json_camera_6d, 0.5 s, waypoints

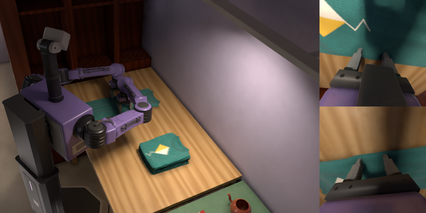R -219 21 2007, -8 76 64, -90 23 -38, 59. L -281 -68 2106, -8 76 64, -90 22 -38, 60. Base. Camera 2119, 8 -76 -64
{"right": {"position": [-0.219, 0.021, 2.007], "rotation": [0.436, 0.604, -0.667, -0.897, 0.228, -0.379], "gripper": 0.059}, "left": {"position": [-0.281, -0.068, 2.106], "rotation": [0.431, 0.609, -0.666, -0.899, 0.223, -0.377], "gripper": 0.060}, "base": [0.000, 0.000, 0.000]}

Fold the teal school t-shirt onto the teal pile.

{"right": {"position": [-0.218, 0.023, 2.010], "rotation": [0.436, 0.605, -0.667, -0.897, 0.228, -0.380], "gripper": 0.052}, "left": {"position": [-0.281, -0.067, 2.108], "rotation": [0.430, 0.610, -0.665, -0.899, 0.224, -0.376], "gripper": 0.050}, "base": [0.000, 0.000, 0.000]}
